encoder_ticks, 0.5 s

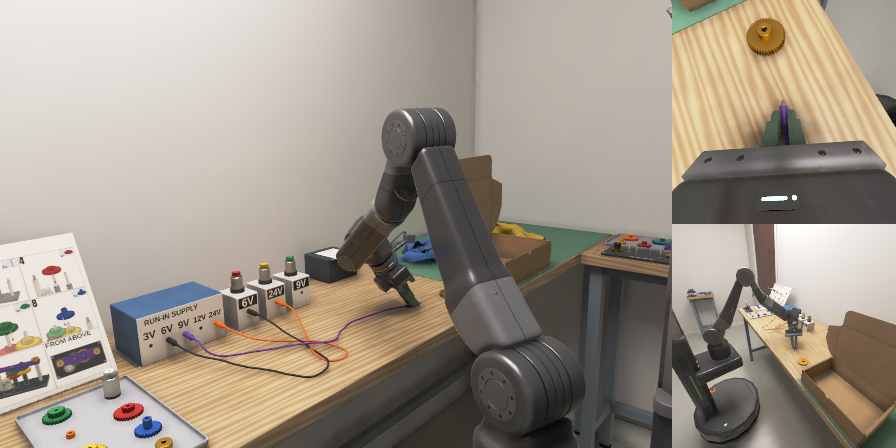R joints 27 43 86 -39 60 117, 448 -388 16, -28 -47 -84, -86 51 0, 10. Torso joints 358. Base. Camera -119 701 476, 58 -79 -20, -81 -58 -4
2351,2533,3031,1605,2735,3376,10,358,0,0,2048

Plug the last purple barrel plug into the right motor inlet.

2346,2508,3019,1615,2747,3319,0,358,0,0,2048
